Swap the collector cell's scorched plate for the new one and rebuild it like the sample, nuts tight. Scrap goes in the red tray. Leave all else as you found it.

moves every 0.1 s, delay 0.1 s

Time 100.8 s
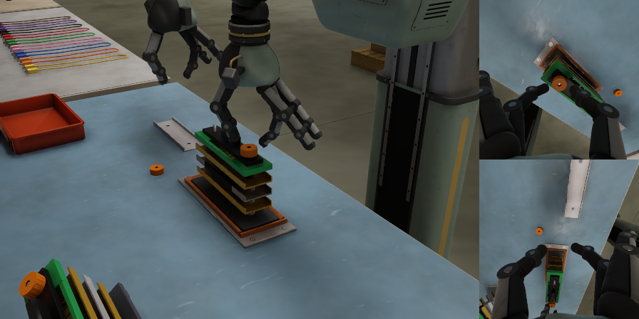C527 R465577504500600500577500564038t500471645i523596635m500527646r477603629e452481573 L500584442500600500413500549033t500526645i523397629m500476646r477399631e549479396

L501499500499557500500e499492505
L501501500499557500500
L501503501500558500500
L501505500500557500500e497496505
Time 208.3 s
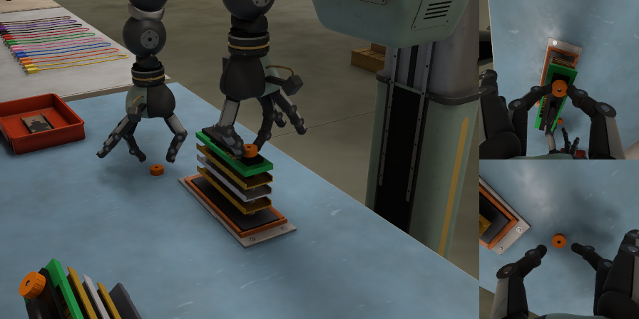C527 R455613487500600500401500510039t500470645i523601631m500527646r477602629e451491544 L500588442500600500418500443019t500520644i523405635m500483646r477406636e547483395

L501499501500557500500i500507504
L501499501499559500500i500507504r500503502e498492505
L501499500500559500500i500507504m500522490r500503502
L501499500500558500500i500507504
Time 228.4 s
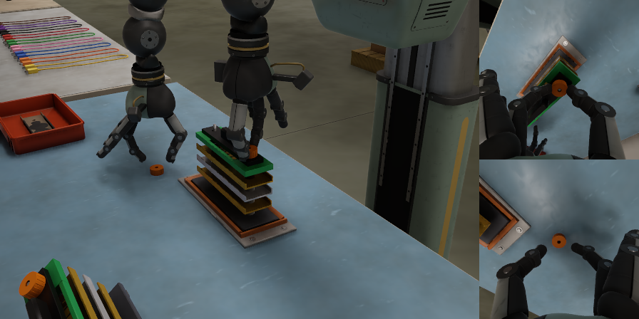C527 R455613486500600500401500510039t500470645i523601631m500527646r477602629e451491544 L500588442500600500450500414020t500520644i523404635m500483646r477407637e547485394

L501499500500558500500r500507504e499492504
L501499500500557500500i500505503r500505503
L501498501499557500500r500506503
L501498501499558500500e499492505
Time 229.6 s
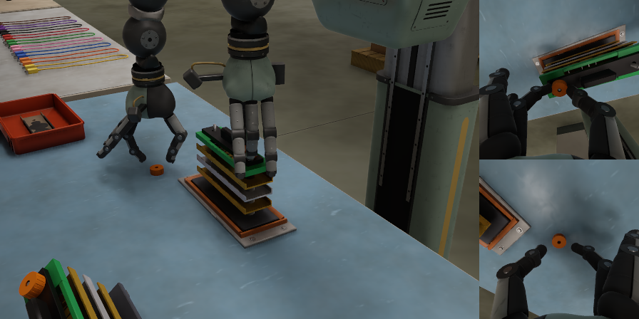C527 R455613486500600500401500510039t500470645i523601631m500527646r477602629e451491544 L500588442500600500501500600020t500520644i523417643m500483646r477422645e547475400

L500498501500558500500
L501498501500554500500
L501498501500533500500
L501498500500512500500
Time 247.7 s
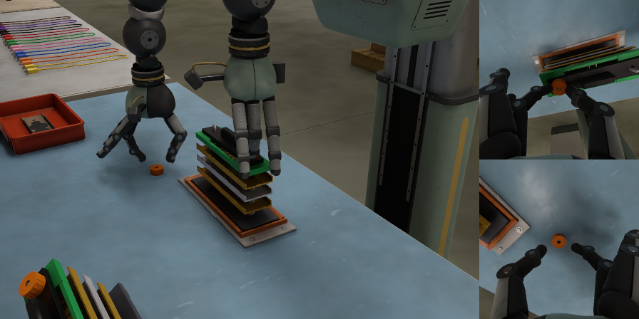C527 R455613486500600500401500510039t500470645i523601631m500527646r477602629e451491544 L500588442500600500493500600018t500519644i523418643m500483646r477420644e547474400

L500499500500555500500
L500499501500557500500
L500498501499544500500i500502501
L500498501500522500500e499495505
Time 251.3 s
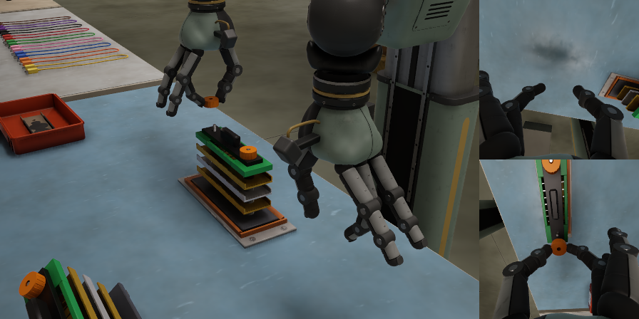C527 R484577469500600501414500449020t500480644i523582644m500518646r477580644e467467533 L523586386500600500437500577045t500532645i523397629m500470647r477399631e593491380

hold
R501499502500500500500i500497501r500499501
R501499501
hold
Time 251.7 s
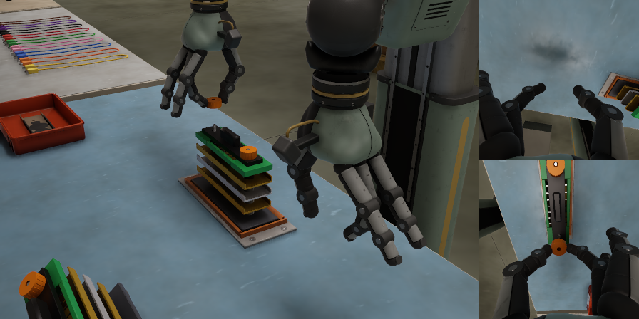C527 R485577469500600500415500448020t500480644i523579644m500518646r477578645e468467533 L523586386500600500437500577045t500532645i523397629m500470647r477399631e593491380

R500502502
R500510502
R500516502
R500517502
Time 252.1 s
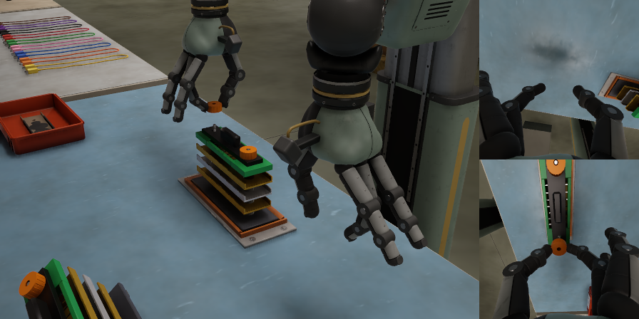C527 R485580469500600500415500448020t500480644i523578645m500518646r477578645e467468532 L523586386500600500437500577045t500532645i523397629m500470647r477399631e593491380

R500515502e499507493
R500511502
R501507502
R501505502
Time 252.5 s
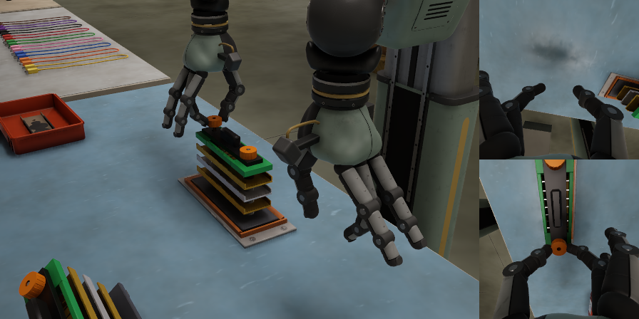C527 R485586469500600500415500448020t500480644i523578645m500518646r477578645e466471529 L523586386500600500437500577045t500532645i523397629m500470647r477399631e593491380

R500504502
hold
hold
R501500501500523500500
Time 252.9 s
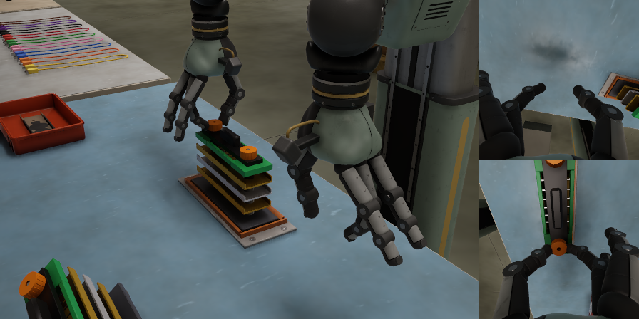C527 R485588469500600500415500448020t500480644i523578645m500518646r477578645e466472529 L523586386500600500437500577045t500532645i523397629m500470647r477399631e593491380

R501500501500546500500
R500500501500554499500
R500500501500555499500
R500499501500555500500
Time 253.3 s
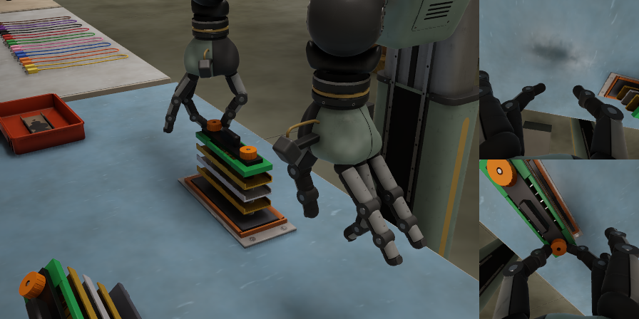C527 R485588469500600500400500510020t500480644i523578645m500518646r477578645e463476529 L523586386500600500437500577045t500532645i523397629m500470647r477399631e593491380

R500500501500555500500e494511500
R500500501500556500500
R500500501500555500500
R500500501499555500500
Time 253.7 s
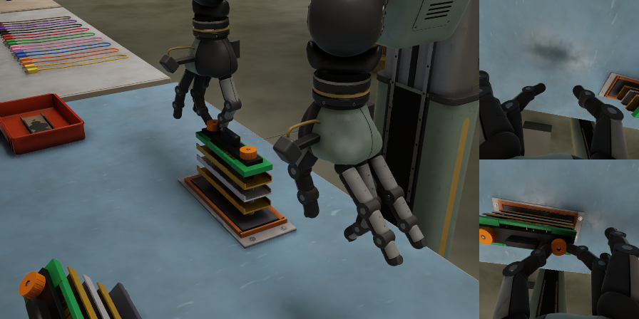C527 R485588469500600501441500581020t500480644i523578645m500517646r477578645e460481530 L523586386500600500437500577045t500532645i523397629m500470647r477399631e593491380

R500500502499554500500
R500500502500556499500e496511500
R500500502500555499500
R500500502500554500500
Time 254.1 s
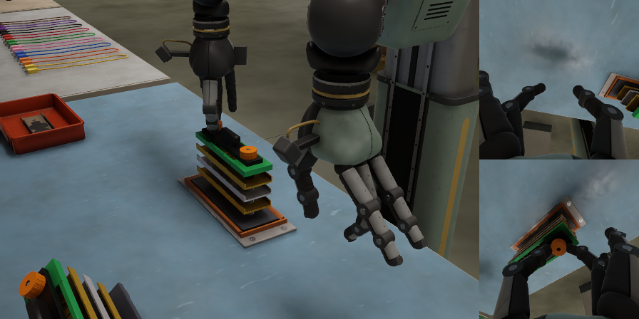C527 R485588469500600500519500598020t500480644i523578645m500517646r477578645e457487531 L523586386500600500437500577045t500532645i523397629m500470647r477399631e593491380

R500500502500555500500e500501498
R500500502500555499500e502497498
R500500502500554499500e500501499
R500500502500555500500e502498498
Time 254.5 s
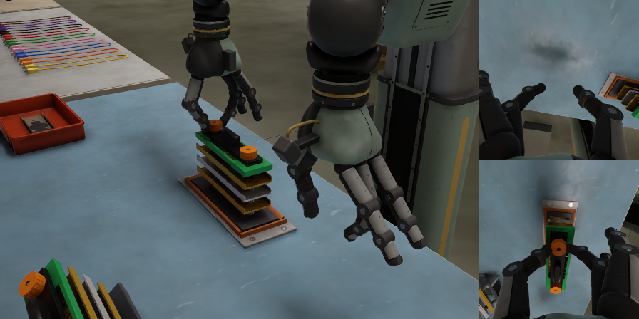C527 R485588468500600500585500552020t500480644i523578645m500517646r477578645e456488531 L523586386500600500437500577045t500532645i523397629m500470647r477399631e593491380

R500500502500555500500
R500500502500554499500e499505499
R500500502500551499500e502497498
R501500503500531500500
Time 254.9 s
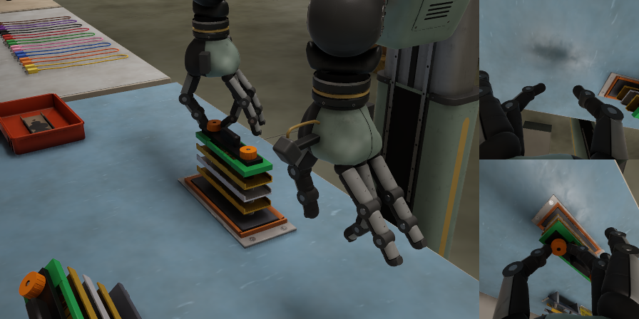C527 R485588468500600500596500473020t500480644i523578645m500518646r477578645e456489531 L523586386500600500437500577045t500532645i523397629m500470647r477399631e593491380

R501500503500511500500
hold
hold
Rt500509497m500487495
R501500502500498500500t500503499m500495499
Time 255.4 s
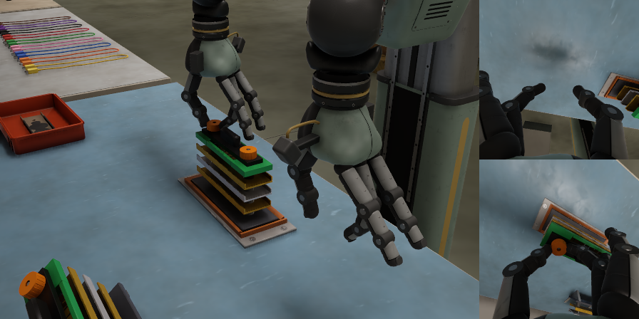C527 R485588468500600500589500455020t500480644i523578645m500518646r477578645e457488531 L523586386500600500437500577045t500532645i523397629m500470647r477399631e593491380

Rt500499500m500501500
hold
Rt500499500
R501499502500498500500t500499500m500501500
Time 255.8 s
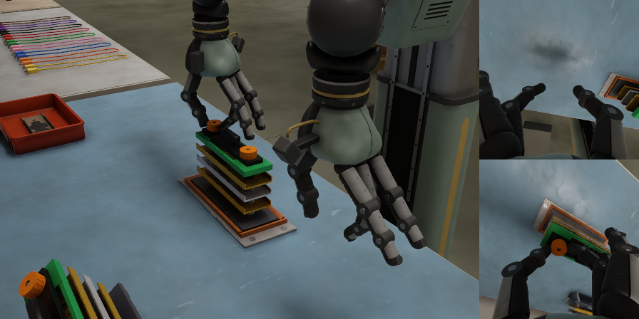C527 R485588468500600500590500456023t500479644i523578645m500519646r477578645e457488531 L523586386500600500437500577045t500532645i523397629m500470647r477399631e593491380

R501497502500490500500t500497500m500503500
R500495502500479500500t500496500
R500493501500463500500t500497500i500502499r500502499e506487499
R501491501500449501500i500512494m500502500r500513493
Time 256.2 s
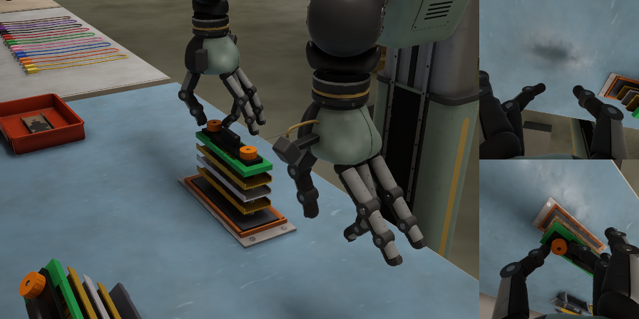C527 R485587469500600500597500478028t500476644i523578645m500522646r477578645e457486531 L523586386500600500437500577045t500532645i523397629m500470647r477399631e593491380

R501491501500442501500i500514492r500518489
R501493502500442500500i500514492m500502500r500518488
R500496502500442500500i500513491m500501501r500513491e508485500
R500498502500441501500t500499501i500511492r500508494e509485498
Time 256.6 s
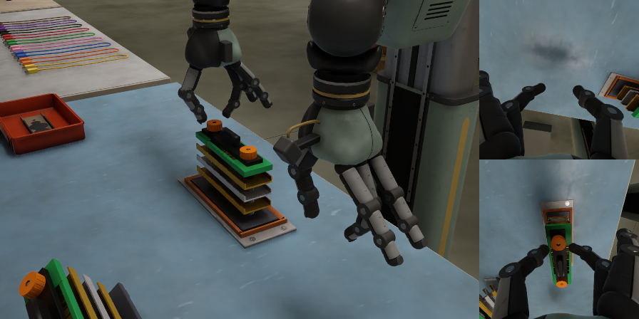C527 R485584469500600500581500559031t500475644i523593637m500524646r477596634e460480531 L523586386500600500437500577045t500532645i523397629m500470647r477399631e593491380

R500499501499442501500i500507494r500504496
R500499501500441500500r500502498e508488498
R500499501500441500500
R500499501500442500500i500503497
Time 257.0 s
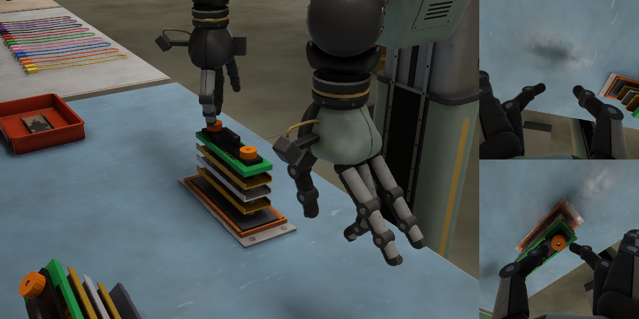C527 R485583469500600501506499600033t500474645i523600632m500524647r477602630e464473531 L523586386500600500437500577045t500532645i523397629m500470647r477399631e593491380

R500500502500441500500e511487497
R500499502499442500500
R501501501499442501500
R501503501500442501500
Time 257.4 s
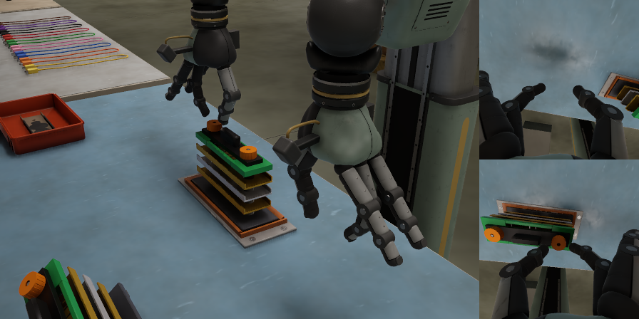C527 R485584469500600500427500568033t500474645i523600632m500524647r477602629e469468530 L523586386500600500437500577045t500532645i523397629m500470647r477399631e593492380

R500505501500441500500e512492491
R500507501500442500500
R500506501499441501500
R501505502499446500500
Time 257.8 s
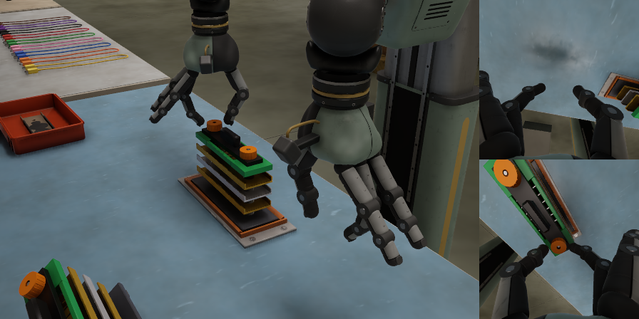C527 R485586468500600500401500487033t500474645i523600632m500524647r477602629e474464526 L523586386500600500437500577045t500532645i523397629m500470647r477399631e593491380

R500502502500466500500
R500500501500488500500
hold
hold
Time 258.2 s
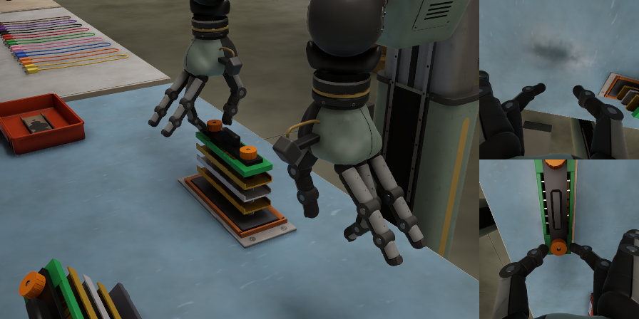C527 R485587468500600500415500447033t500474645i523600632m500524647r477602629e476462525 L523586386500600500437500577045t500532645i523397629m500470647r477399631e593491380

R501500502t500503500i500503497m500498500
R501500502500501500500t500506500m500494500
hold
Rt500506500m500494500
Rt500506500m500494500
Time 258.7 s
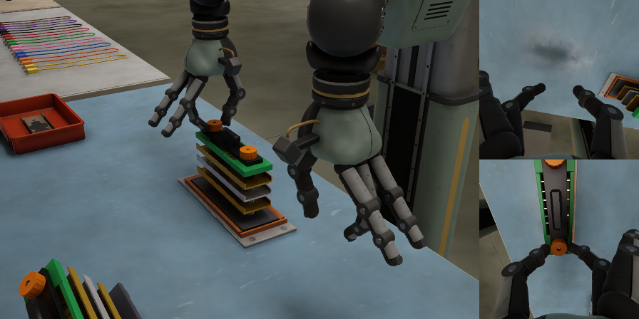C527 R485588469500600500414500448024t500478645i523599632m500520647r477602629e476462525 L523586386500600500437500577045t500532645i523397629m500470647r477399631e593491380

R500499501500502500500t500504499m500494498
R500499501500508500500t500509496i500501499m500486494r500496504
R500500501500516500500t500515493i500498502m500477489r500494505
R500499501500534500500t500516493i500495504m500476489r500494505e493506501
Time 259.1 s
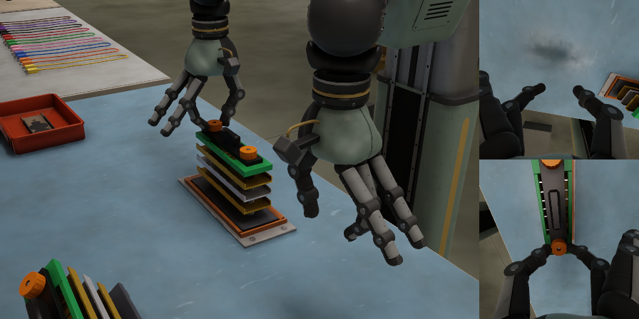C527 R485587469500600500412500453020t500480646i523599633m500518647r477602630e476463525 L523586386500600500437500577045t500532645i523397629m500470647r477399631e593491380

R501499502499551500500t500517493i500494505m500476489r500494505
R501499502499557500500i500494504r500494505
R500499502500559499500i500495503r500493505
R500499501500559499500i500497502e490512502
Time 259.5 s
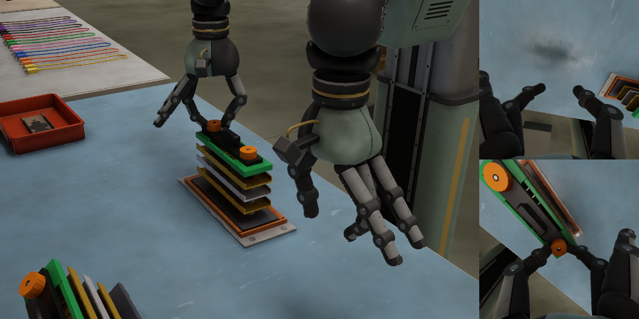C527 R485588469500600500402500517019t500480645i523592638m500517646r477595636e471466527 L523586386500600500437500577045t500532645i523397629m500470647r477399631e593491380

R501499501500559500500
R501499502500560500500r500495503
R501499502500560499500
R500499501500558499500r500495503e491513502
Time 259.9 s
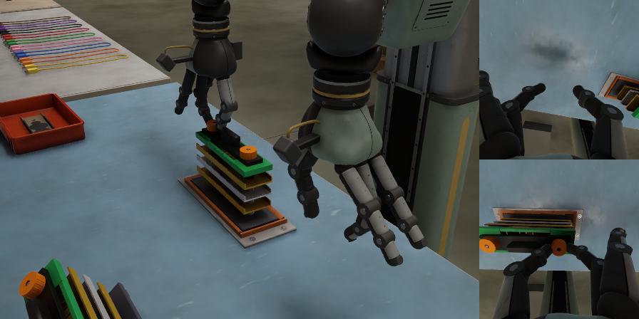C527 R485588469500600500452500588019t500480645i523586642m500517646r477589640e466472528 L523586386500600500437500577045t500532645i523397629m500470647r477399631e593491380

R501499501500559500500
R501499501500560500500
R500499501500559499500r500498501
R500499502500558499500e493512501
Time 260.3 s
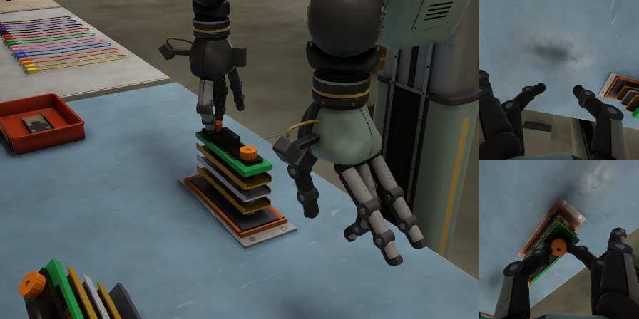C527 R485588469500600500539500592019t500480645i523586642m500517646r477584643e462478530 L523586386500600500437500577045t500532645i523397629m500470647r477399631e593492380

R501499502500558500500
R501499501500559500500r500498501
R500499501500560500500e493514501
R500499501500559500500
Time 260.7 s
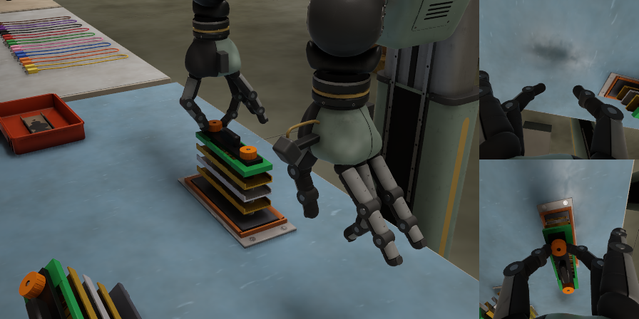C527 R485588468500600500596500528019t500480645i523587642m500517646r477583643e458484530 L523586386500600500437500577045t500532645i523397629m500470647r477399631e593491380

R501499501500554500500e496510500
R501499502500535500500
R500499502500512500500
hold
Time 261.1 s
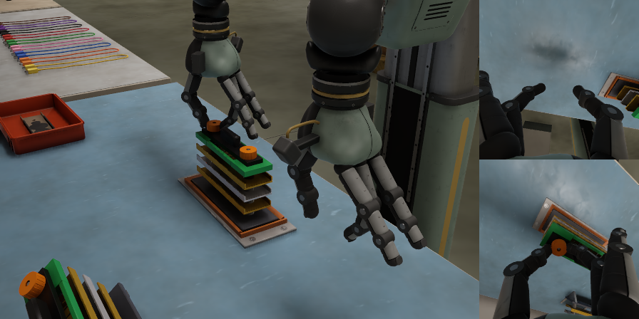C527 R485588468500600500590500457019t500481645i523587642m500517646r477582644e457488531 L523586386500600500437500577045t500532645i523397629m500470647r477399631e593492380

hold
Rt500508497i500501499m500487495
R501499502500499500500t500501500i500501500m500499500
Rt500499500m500501500
R501499501i500501499
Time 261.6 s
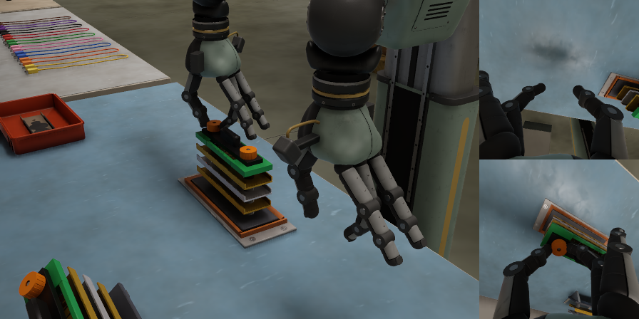C527 R485588468500600500590500456021t500480645i523586642m500518647r477582644e457488531 L523586386500600500437500577045t500532645i523397629m500470647r477399631e593492380

Rt500499500
R500499501499498500500t500499500i500502499m500501500r500501499
R500498502499490500500t500495500m500505500r500503499
R500496502500479500500t500494500i500508494m500506500r500512493
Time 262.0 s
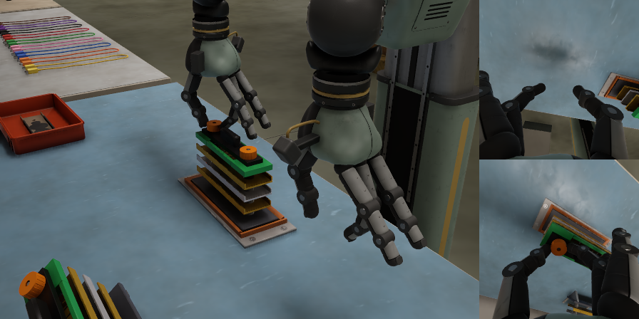C527 R485588468500600500591500459024t500478645i523588641m500520647r477582644e457488531 L523586386500600500437500577045t500532645i523397629m500470647r477399631e593492380

R501493502500463500500t500496500i500510492m500504500r500512492
R501491501500449501500r500508494e507483499
R500492501500443501500r500511491e509481499
R501493502500441500500i500505496r500512490e508484499
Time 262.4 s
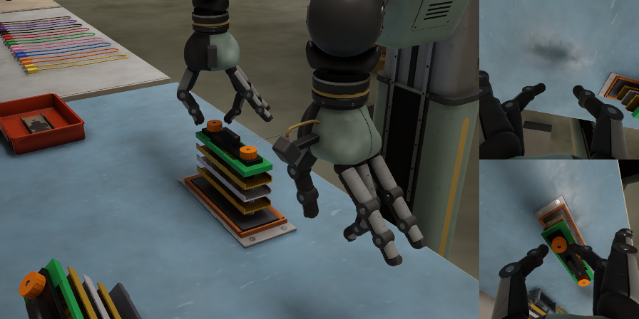C527 R485585468500600500598500519033t500473645i523593637m500524647r477591639e458484531 L523586386500600500437500577045t500532645i523397629m500470647r477399631e593491380

R501496502500442500500i500505496e507487499
R500498502500442501500i500505496e508488497
R500500501499442501500r500503498
R500499501499443500500r500504496e508488498
